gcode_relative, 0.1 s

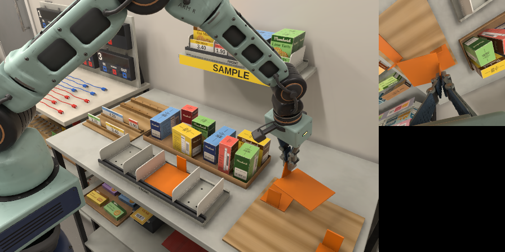R 547 -401 164, 33 -7 -94, 29 96 2, 3. Base. Camera -111 -559 665, 67 52 -52, 61 -79 -1

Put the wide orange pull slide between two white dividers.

G91 G1 X-4.3 Y24.8 Z2.9 A0.4 B-0.1 C-3.1 S0.0
